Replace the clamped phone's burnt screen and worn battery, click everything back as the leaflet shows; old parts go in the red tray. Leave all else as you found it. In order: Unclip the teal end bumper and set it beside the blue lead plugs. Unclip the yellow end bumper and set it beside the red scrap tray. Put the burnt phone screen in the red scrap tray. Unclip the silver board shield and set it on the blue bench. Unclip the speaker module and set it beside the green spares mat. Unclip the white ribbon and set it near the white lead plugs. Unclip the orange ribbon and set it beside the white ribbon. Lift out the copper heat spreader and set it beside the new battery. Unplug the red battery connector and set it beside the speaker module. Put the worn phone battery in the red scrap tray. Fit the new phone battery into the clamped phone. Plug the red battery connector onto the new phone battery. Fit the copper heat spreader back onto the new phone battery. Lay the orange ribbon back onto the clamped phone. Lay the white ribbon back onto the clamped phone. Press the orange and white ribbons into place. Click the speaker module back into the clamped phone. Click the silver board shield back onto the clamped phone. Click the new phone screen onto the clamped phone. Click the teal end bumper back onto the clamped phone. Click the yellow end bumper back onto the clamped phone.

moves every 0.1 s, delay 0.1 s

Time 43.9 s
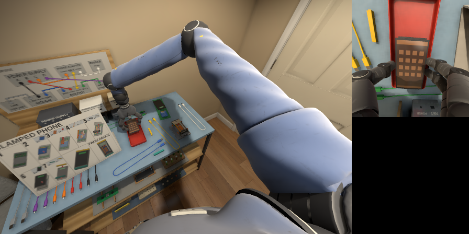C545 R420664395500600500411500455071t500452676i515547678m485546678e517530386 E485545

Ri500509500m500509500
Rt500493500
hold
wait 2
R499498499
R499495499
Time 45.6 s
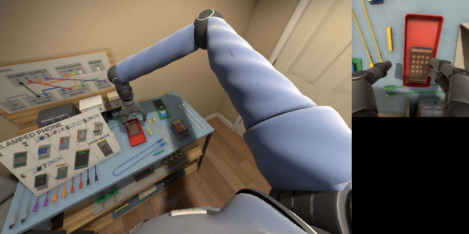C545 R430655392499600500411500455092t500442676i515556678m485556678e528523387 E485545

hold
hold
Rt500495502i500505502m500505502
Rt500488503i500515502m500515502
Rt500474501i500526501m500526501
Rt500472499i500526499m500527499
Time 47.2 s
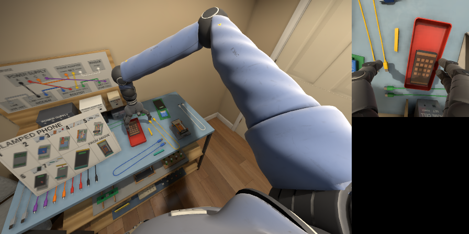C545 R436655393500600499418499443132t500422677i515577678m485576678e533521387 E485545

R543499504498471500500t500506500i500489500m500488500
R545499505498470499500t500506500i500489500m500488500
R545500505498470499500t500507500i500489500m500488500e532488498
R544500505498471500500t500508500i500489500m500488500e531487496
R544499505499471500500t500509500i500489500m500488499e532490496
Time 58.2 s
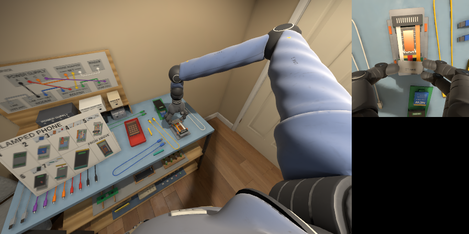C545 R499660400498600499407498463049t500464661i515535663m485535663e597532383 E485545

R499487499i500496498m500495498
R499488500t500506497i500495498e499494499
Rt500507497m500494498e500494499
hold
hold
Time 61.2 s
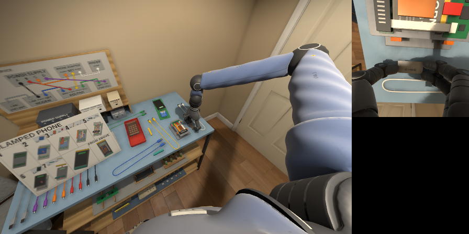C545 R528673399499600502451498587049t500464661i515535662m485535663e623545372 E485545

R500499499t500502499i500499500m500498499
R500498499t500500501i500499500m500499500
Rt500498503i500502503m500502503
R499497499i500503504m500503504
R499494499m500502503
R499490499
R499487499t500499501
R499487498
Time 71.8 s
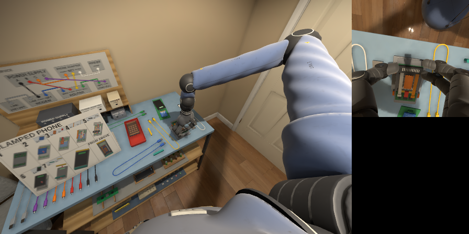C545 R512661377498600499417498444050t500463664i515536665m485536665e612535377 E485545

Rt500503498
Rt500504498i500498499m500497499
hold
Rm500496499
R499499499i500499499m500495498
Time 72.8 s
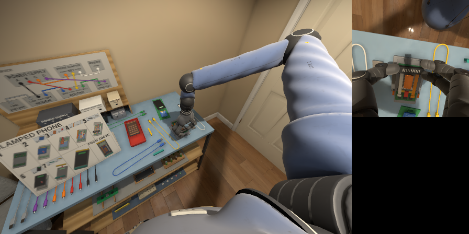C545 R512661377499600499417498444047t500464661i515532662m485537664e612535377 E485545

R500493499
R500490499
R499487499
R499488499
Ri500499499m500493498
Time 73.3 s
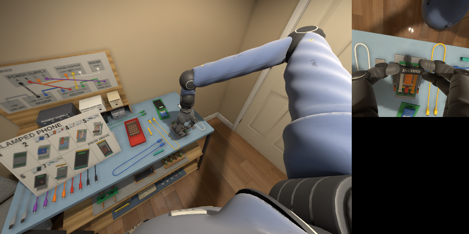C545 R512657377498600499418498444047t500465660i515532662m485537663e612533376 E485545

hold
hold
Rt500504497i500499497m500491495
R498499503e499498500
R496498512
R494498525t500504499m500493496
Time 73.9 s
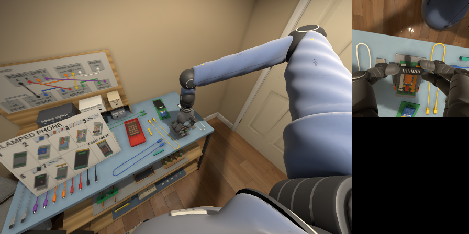C545 R512656377499600499417498444046t500465659i515530659m485537662e612532376 E485545

R491499538500501500500
R489499547m500492496e487501506
R488499551501502500500t500503499m500492497e484500507
R488498551e483500507
R488498551501501500500e481502508
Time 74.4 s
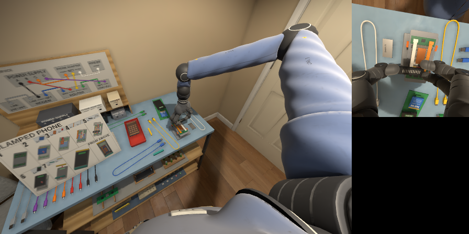C545 R508656398499600498417498445047t500465659i515530659m485537661e606531379 E485545

R488498552501501500500e478503509
R487498552501502500500e477502509
R487501551e473505510
R488505551502502500500e472508510
R489515543e473514510
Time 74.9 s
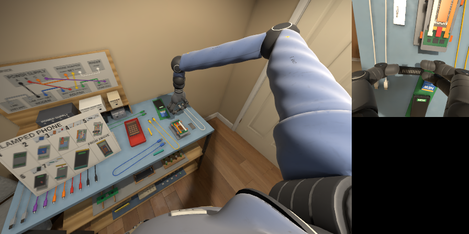C545 R502657425499600498415498447047t500464659i515530659m485537661e594532384 E485545

R492528532e478521509
R496532519e485523507
R498527508e490521505
R499518501e497513502
R499513498
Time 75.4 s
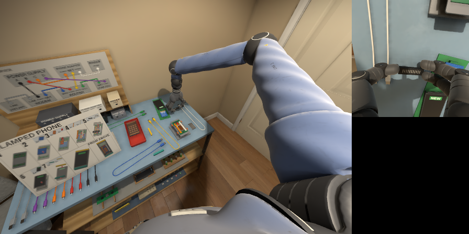C546 R499669441499600498415498448047t500464659i515530659m485537661e584540387 E485545

R499508498
hold
hold
hold
R499498499t500502500m500496499
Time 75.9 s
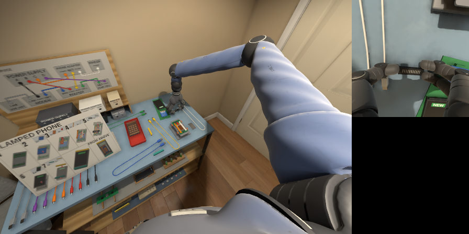C545 R499673441499600499415499448047t500464659i515530659m485537661e583542388 E485545

R499497499t500501500m500499500
Rt500499501i500502500m500502502
R500497499t500497505i500503501m500503505
R500493499t500497505i500504502m500503505
R499489498t500498503i500506507m500500503
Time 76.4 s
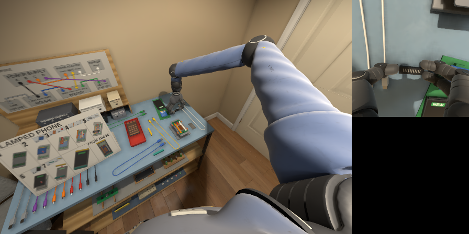C545 R499673441499600500415499448050t500463661i515532659m485540663e583542388 E485545

R499486498
R499487499i500503504m500498500
R500491499i500501501
hold
Rt500499501
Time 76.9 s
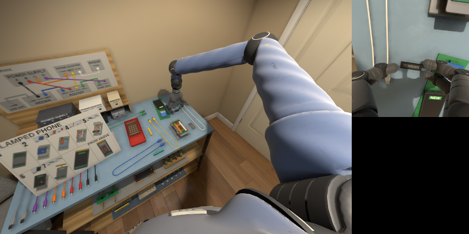C545 R499668441498600500415499448055t500461664i515538666m485539666e584539387 E485545

R499499499
R499497499t500502498i500496495m500495494
R500490498t500512494i500488495m500487494
R501481495m500488495
R503473486500499500500i500491498m500490498
R506470475500498500500i500494499e517482493
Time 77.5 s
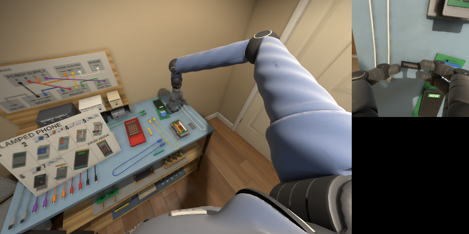C546 R499664440499600500415499448036t500470660i515529661m485529661e585537387 E485545

R510477463500497500500t500502500i500494500m500495500e524485491
R513487455500495499500t500504500i500495500m500495500e526492491
R515496450499495499500t500505500i500496500m500496500e527499491
R514498451499495499500t500504500m500497500e525499491
R513498450499495500500t500504500e523501491
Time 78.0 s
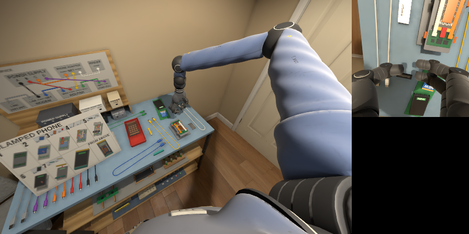C545 R505656421499600500418499442022t500475659i515520660m485520660e598531382 E485545

R513498450499495500500t500500499i500498499e522501491
R514498450499495500500t500503498i500496498m500496498e523500490
R514498450499495499500t500501499i500499499m500499499e521500491
R513498451499496499500t500503499i500498499m500497499e518502492
R512498455500496499500t500500501i500502501m500502501e515502493
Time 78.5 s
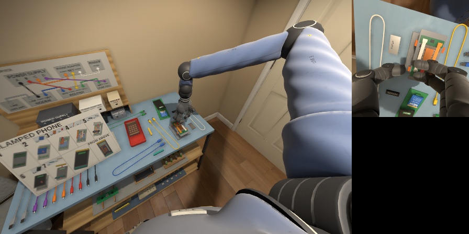C545 R512655395499600500424500435015t500479657i515517659m485517659e610529377 E485545

R509499464499496500500e512503494
R506499475499497500500e510502495
R503499487
hold
hold
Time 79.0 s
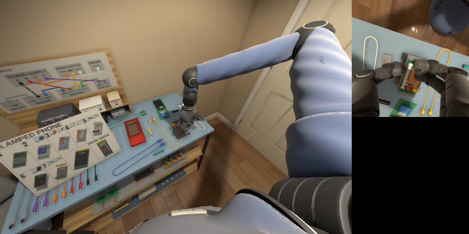C545 R516655380499600501427500431017t500479658i515519660m485519660e615529374 E485545

hold
R500506498
R500512498
R499514499
R498512500
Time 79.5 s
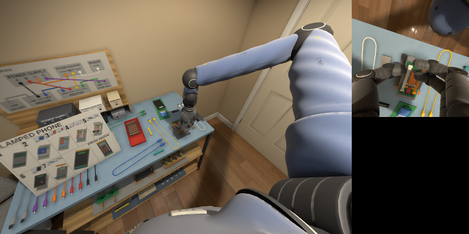C545 R516658379500600500427500432017t500479658i515519660m485519660e615531375 E485545

R499510499
R500508499
R500504499
R499500499
hold
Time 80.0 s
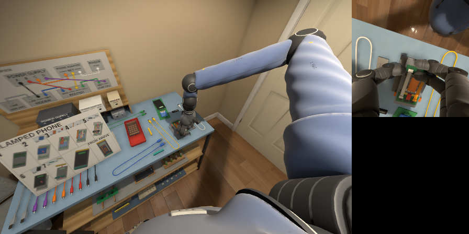C545 R516663379500600500427500432017t500479658i515519660m485519660e614535376 E485545

hold
Rt500504500i500496500m500496500
Rt500505500i500495500m500495500
Rt500505500
Rt500504500i500495500m500495500
Ri500495500m500495500
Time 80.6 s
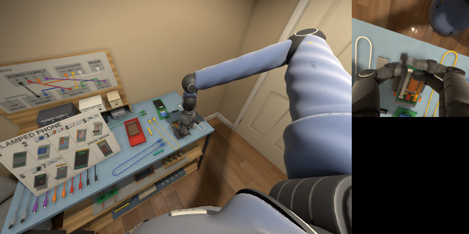C545 R516663380500600500427500432008t500484658i515514660m485515660e614535376 E485545

Rt500503500i500495500m500499500
R500499499500500499500t500499500i500495500m500501500
Rt500501499i500500499m500498499
R499499499t500503498i500499499m500495498
Rt500507497i500497498m500493497
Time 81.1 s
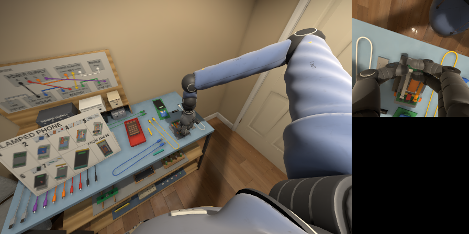C545 R516663380500600500427500432002t500486658i515508660m485513660e614535376 E485545

hold
Rm500492497
Ri500498499
hold
hold
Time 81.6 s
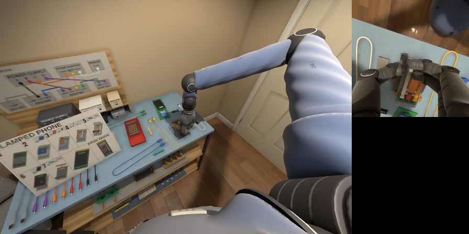C545 R516663380500600500427500432000t500486659i515505658m485513661e614534376 E485545

R499497499
R499495499
R499493499t500507496i500499500m500490495
R499492499
R499490499e503494498
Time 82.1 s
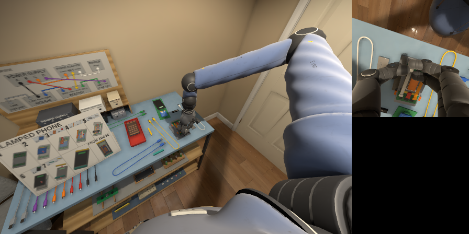C545 R516661380500600500427500432000t500488658i515504657m485513661e614534376 E485545

R500489498e505492497
R500491498
hold
hold
hold
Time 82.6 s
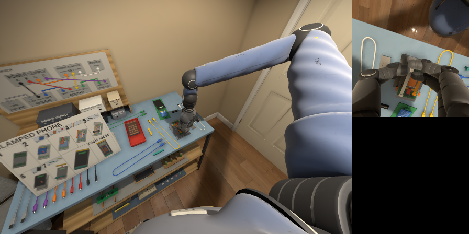C545 R516658379500600500427500431000t500488659i515504657m485513661e614531375 E485545

R498495506m500492496
R497492515t500505497i500501500
R495493529
R494497541i500501501
R493499549m500493497e488500506
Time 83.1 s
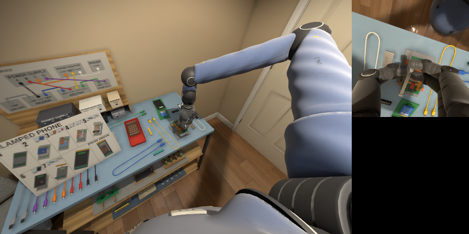C545 R515656386500600500427500432000t500488659i515504657m485513661e613530375 E485545

R493499551e487498506
R493498552501499500500t500504498e485500507
R492498551e483503508
R492498552e480502509
R492499551e478503509
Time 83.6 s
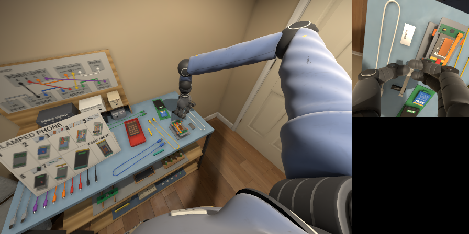C545 R512656413500600499428499431000t500487659i515505658m485513662e605530379 E485545

R492498551e477503509
R492498551e473504510
R493498552501499500500e472505510
R492499552e467507511
R493499552e464508511
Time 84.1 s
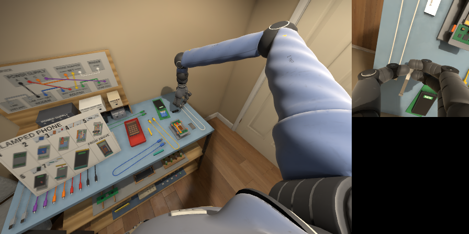C545 R509656441500600499428499430000t500487659i515505658m485513662e592531384 E485545

R492498551e462508510
R493499550e459511510
R492500550e453514510
R492506549502499500500e448519510
R493515546e448525508
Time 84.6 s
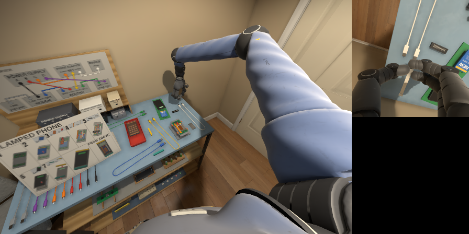C545 R506657469500600498428499430000t500487659i515505658m485513662e571534389 E485545

R495527534
R496535522
R498532510
R500523502
R500514498
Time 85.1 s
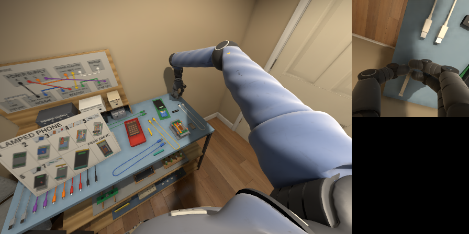C546 R504670485500600499429499429000t500487659i515505658m485512662e552548392 E485545

R499510498
R499505498
hold
hold
Rt500503498i500501501m500495498
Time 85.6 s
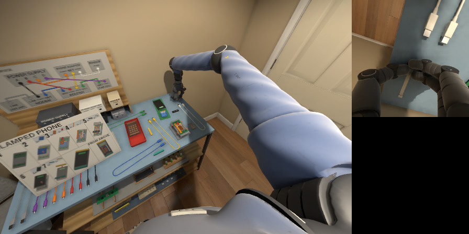C546 R504675485500600500429500429000t500487659i515505658m485512661e552551392 E485545

Ri500501500m500496498
Rt500501500m500499500
Rt500499500m500501500
Rt500497500i500502500m500502500
R500498498t500496500i500503500m500504500
R500492498t500495500i500505500m500506501
R499483497t500495500i500511501m500509500
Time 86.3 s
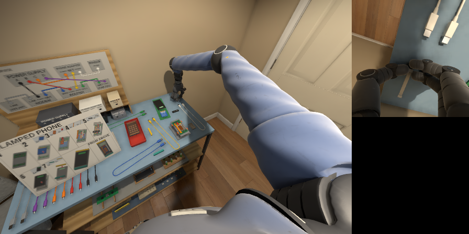C546 R504675485500600500429500429003t500485659i515507658m485514661e552551392 E485545

R499470494m500504499
R500460488i500507501m500501499
R502460473
R502468459e535473495
R503481450
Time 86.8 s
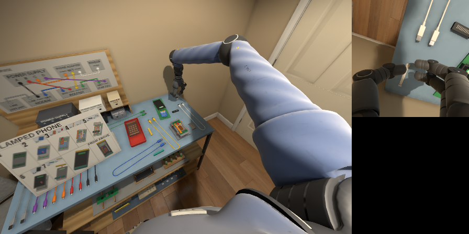C546 R505661480500600501429501429016t500480659i515518660m485520660e562540391 E485545

R502491445499501500500
R502498443
R501499443e532497493
R502498442e528496493
R502498442e526498493
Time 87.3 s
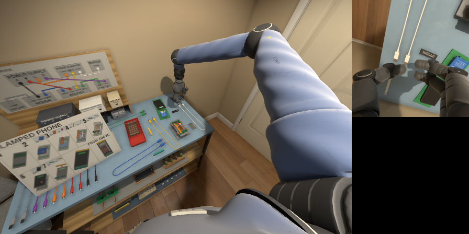C546 R505656453500600502428501430017t500480659i515518660m485520660e584532386 E485545

R502499442e526502493
R502499442e524502493
R502499442498501500500e522501493
R502499443e518502494
R501500442e518502494
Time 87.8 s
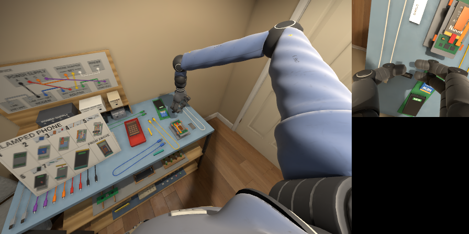C545 R506655423500600501428501431017t500480659i515518660m485520660e598530382 E485545

R501499442e514503495
R501499442e514502495
R502499443499501500500e511504496
R502499444e508504497
R501499447e506502498
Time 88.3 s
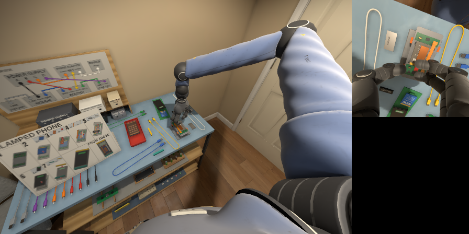C545 R507655394500600501427501431017t500480659i515518660m485520660e605530379 E485545

R501499457
R500499469
R500499484
hold
hold
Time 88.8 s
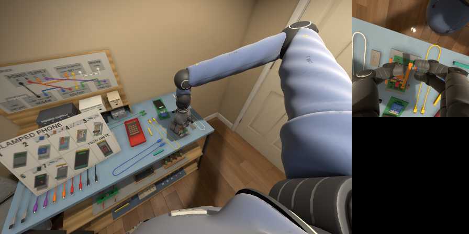C545 R508655375500600501427500431017t500480659i515518660m485520660e606530379 E485545

hold
R499505499
R500512498
R500515498
R500513499
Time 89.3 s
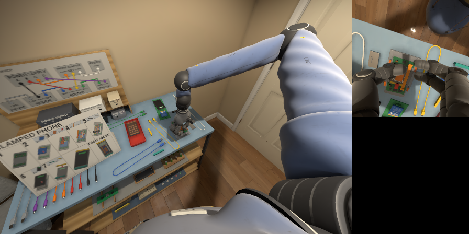C545 R508658375500600500427500432017t500480659i515518660m485520660e606532379 E485545

R499510499
R499508499
hold
hold
hold
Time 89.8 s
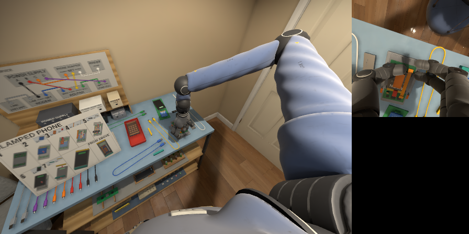C545 R508663375500600500427500431017t500480659i515518660m485520660e605536380 E485545

hold
Rt500506500i500496501m500495500
hold
Rt500506500i500495500m500495500
Rt500504500i500494500m500495500
Rt500503500i500495500m500495500
